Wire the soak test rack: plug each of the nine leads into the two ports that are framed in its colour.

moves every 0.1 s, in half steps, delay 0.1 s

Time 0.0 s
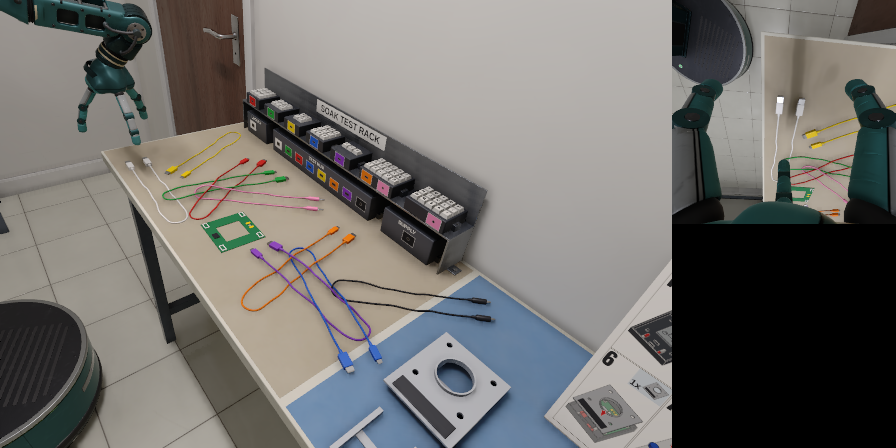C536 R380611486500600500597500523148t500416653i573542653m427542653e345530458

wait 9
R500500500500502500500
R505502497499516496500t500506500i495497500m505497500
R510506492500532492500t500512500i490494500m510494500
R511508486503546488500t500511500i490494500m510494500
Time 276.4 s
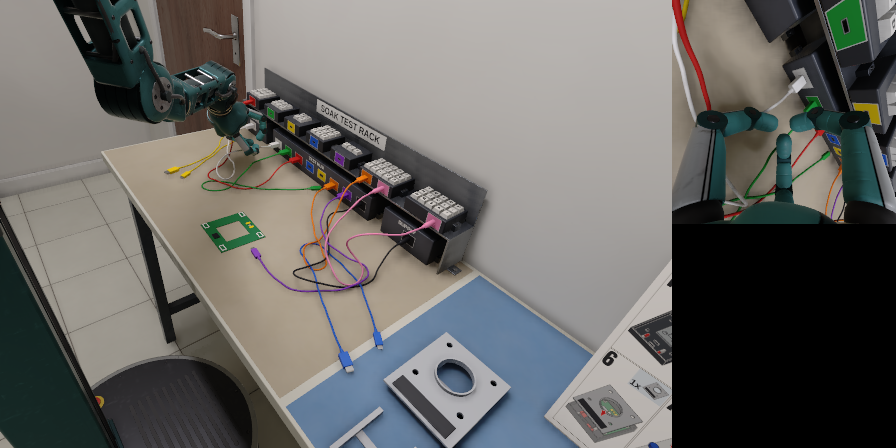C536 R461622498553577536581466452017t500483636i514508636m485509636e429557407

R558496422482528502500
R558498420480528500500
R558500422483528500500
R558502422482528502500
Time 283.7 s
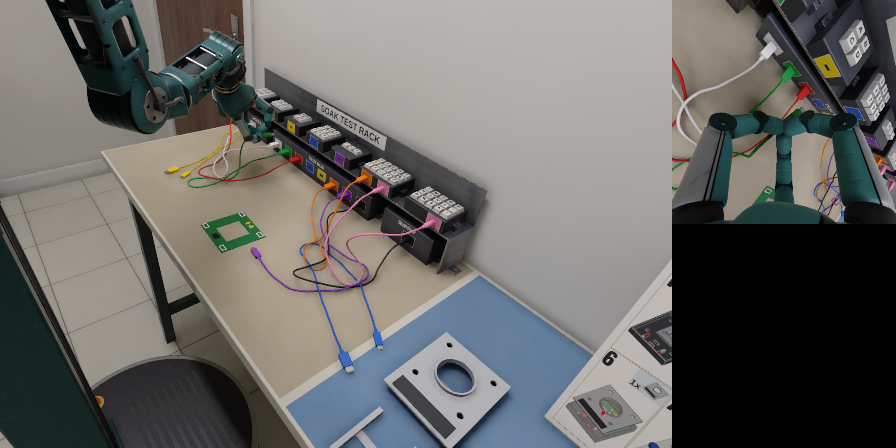C536 R463609490547584525578473443001t500492637i506504635m490505637e429558403

R468496586501472493500
R482506580503474491500
R497514567503480491500t500508495i493496494m509495493
R509514548500488494500t500509494i492495493m510494492
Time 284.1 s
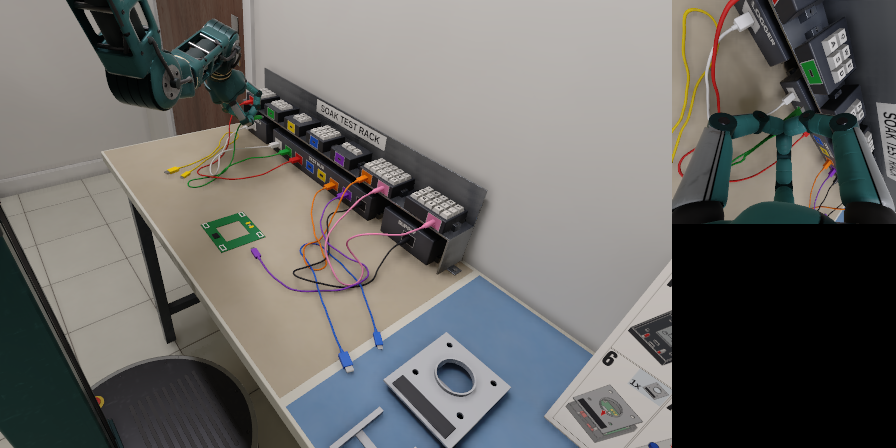C536 R456607508545582535586469460001t500492637i506504635m490505637e430554417

R516508529i491495493
R513502512t500508495i493496494m509495493
R506500503503500500500t500507495i494497495m508496494
hold
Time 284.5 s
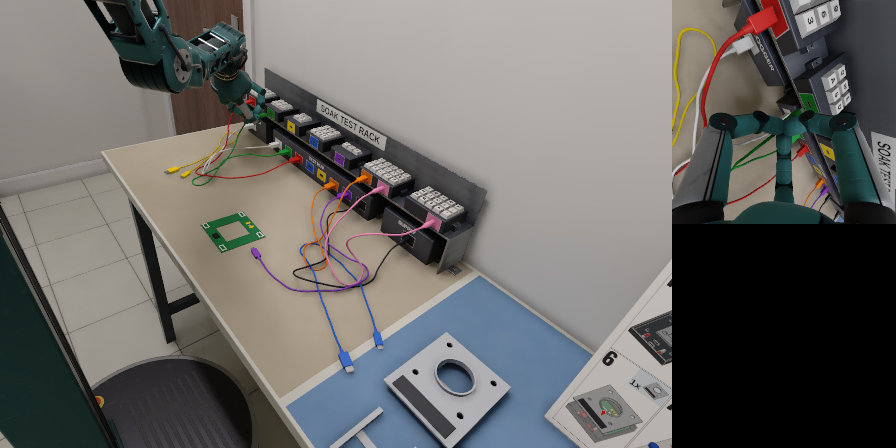C536 R458609516545581537588467465001t500492637i506504636m490505637e432551424

hold
hold
R503500503
R506500506
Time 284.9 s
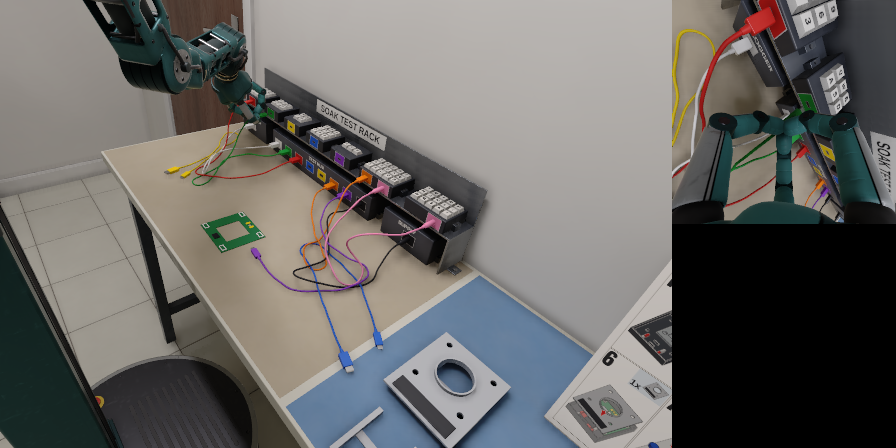C536 R458609516546580538588467464001t500492637i506504636m490506637e432551423

R509500508
R509500505
R507500504
hold
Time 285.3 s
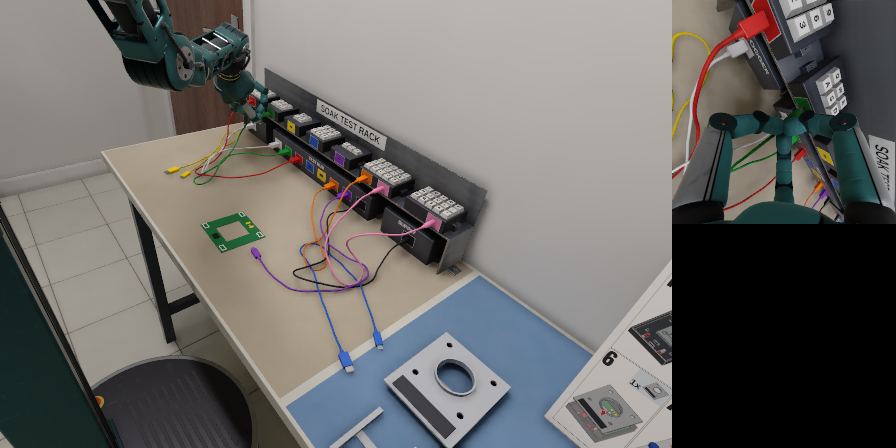C536 R460609517546580538588467464001t500492637i506504635m490506637e433550425

R503500503
hold
Ri494496495m508495494
Rt500508495i493496494m509495493
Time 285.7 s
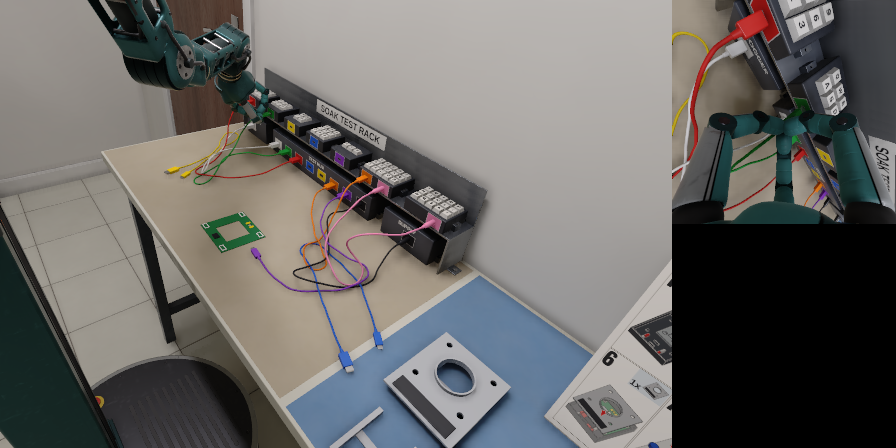C536 R460610517546581538588467465001t500492637i506504635m490506637e433550426

R503498503t500509494i491495493m511494492
R509498505
R513498510
R517496514
R520496517
